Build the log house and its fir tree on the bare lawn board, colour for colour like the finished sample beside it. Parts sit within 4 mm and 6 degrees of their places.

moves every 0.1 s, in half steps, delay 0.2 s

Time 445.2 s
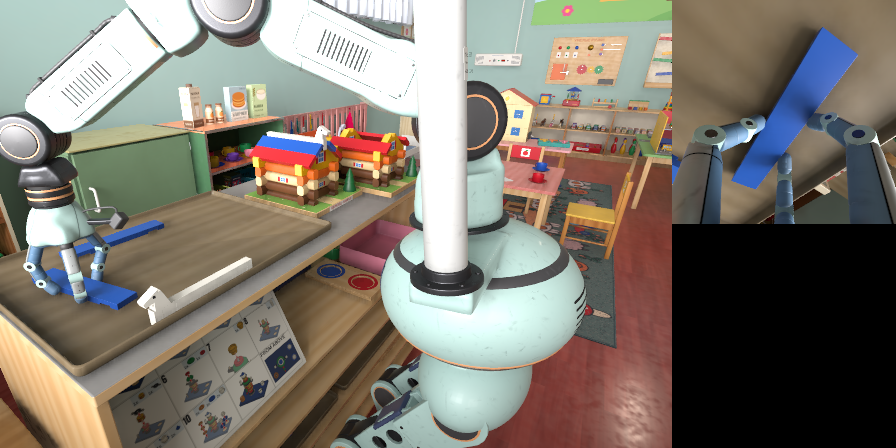C523 R394591387499600500464500407054t500468648i531520647m469519647e468484400

Rt500516495i493490497m508491497
Rt500518494i492488496m508489496
Rt500519492i491486495m508486495
hold
hold
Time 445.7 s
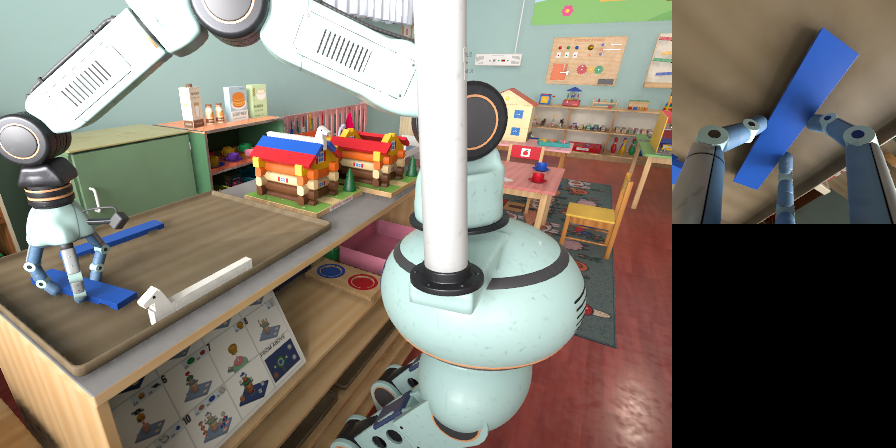C523 R394591387499600500464500407050t500470648i530519646m471519646e468484400

R500488500
R503474504
R516464517
R525462529501500498500
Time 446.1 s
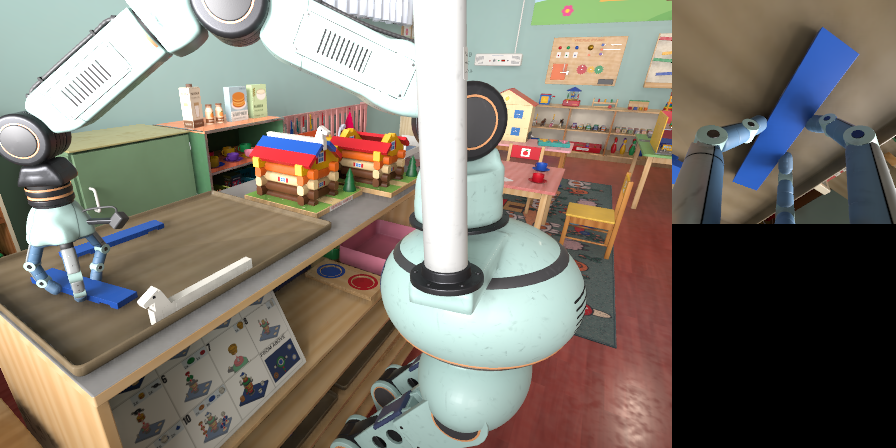C523 R394588388499600500464500407050t500470647i529519646m472519646e469482400

R517474523
R507490508
hold
hold
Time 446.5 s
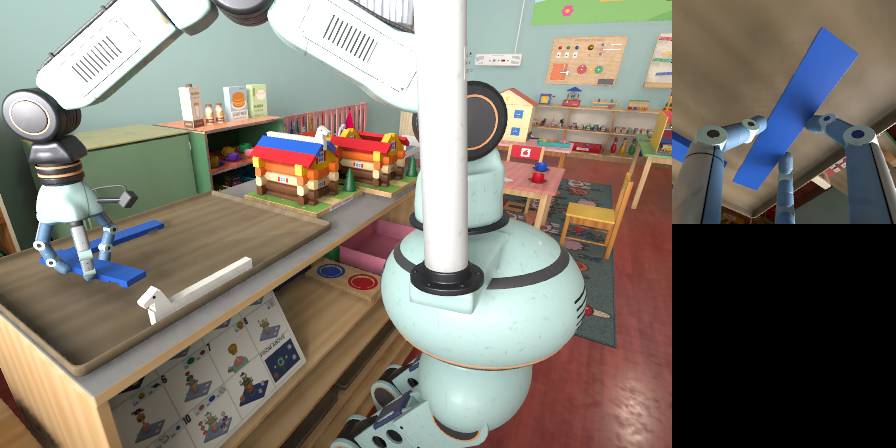C523 R398583392500600501464500407050t500470647i529518646m472519646e472476402

R516488517
R534474539503502499500
R550462559504502497500
R560458571505502496500
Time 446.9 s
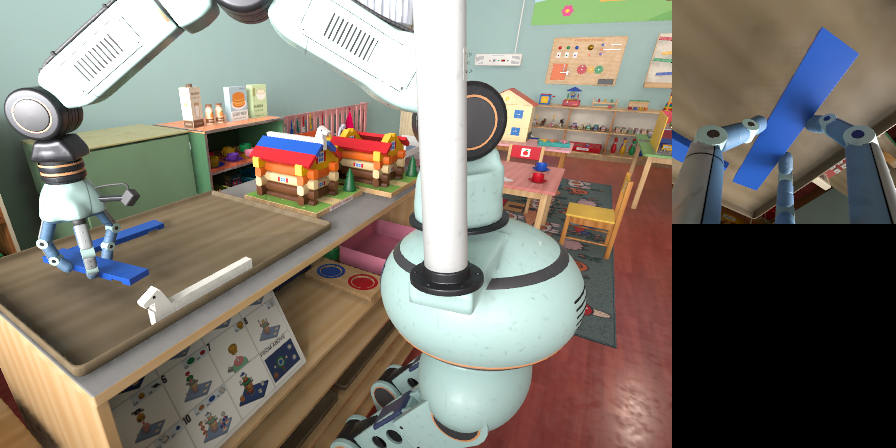C523 R400581395500600501464501407050t500470647i529518646m472519646e475472404

R564460575507504495500
R564460575508504493500
R566460576509504491500
R566462579511502492500
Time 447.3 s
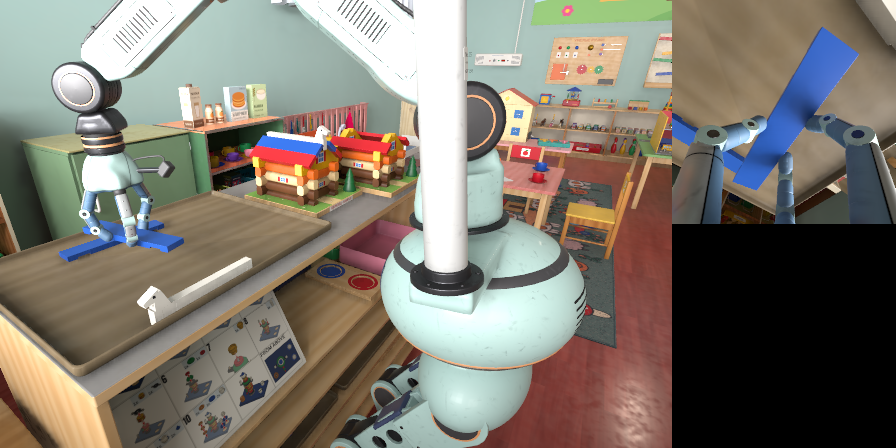C523 R415571412503600506461507408050t500470647i529518646m472519646e485459412

R566462576511502492500
R566460579511504492500
R566460579511504492500
R565462578511504492500
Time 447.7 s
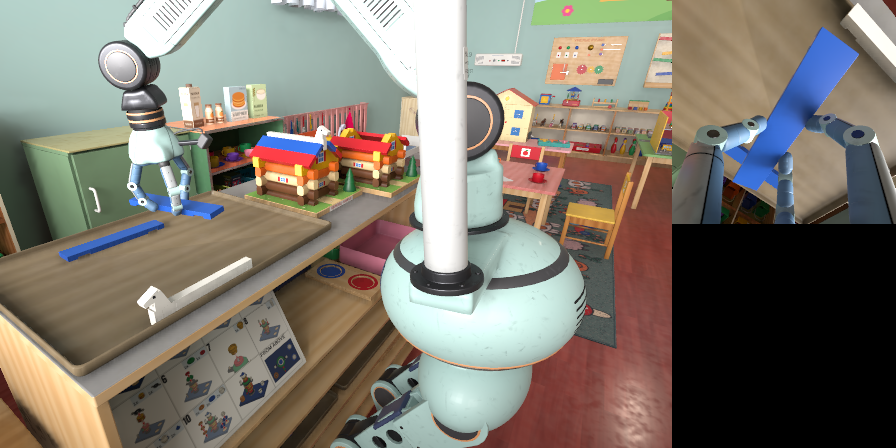C523 R429563430508599513460515410050t500470647i529518646m472519646e495450417

R565462578511504492500
R566462576510504494500
R566462576510504494500
R565462578511504492500
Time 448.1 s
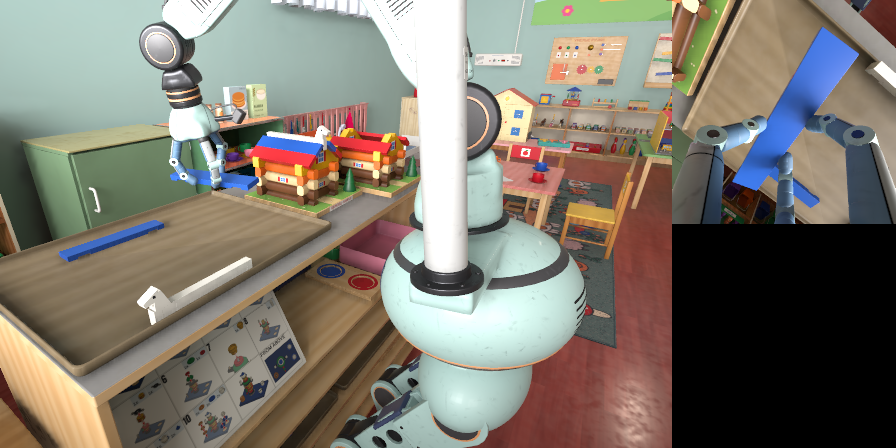C523 R444554447513597520458523412050t500470647i529518646m472519646e506444421

R565462578511504492500
R563462577512504495500
R565462578513504493500
R566462576511502492500
